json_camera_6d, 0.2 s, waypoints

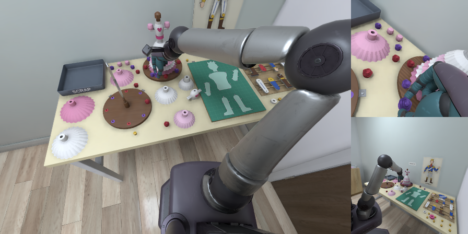R -85 -199 658, -17 58 79, -47 -76 45, 8, tips 15 29 124, 16 61 125, 7 45 62, -10 43 56, -22 41 51. Base. Camera 546, 0 -52 -86
{"arm": {"position": [-0.085, -0.199, 0.658], "rotation": [-0.865, 0.295, -0.406, -0.471, -0.757, 0.453], "gripper": 0.008, "thumb": [0.015, 0.029, 0.124], "index": [0.016, 0.061, 0.125], "middle": [0.007, 0.045, 0.062], "ring": [-0.010, 0.043, 0.056], "little": [-0.022, 0.041, 0.051]}, "base": [0.000, 0.000, 0.000]}

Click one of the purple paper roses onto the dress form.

{"arm": {"position": [-0.139, -0.166, 0.648], "rotation": [-0.810, 0.372, -0.453, -0.564, -0.708, 0.425], "gripper": 0.000, "thumb": [0.017, 0.045, 0.119], "index": [0.018, 0.045, 0.120], "middle": [0.007, 0.044, 0.063], "ring": [-0.011, 0.043, 0.055], "little": [-0.022, 0.041, 0.051]}, "base": [0.000, 0.000, 0.000]}
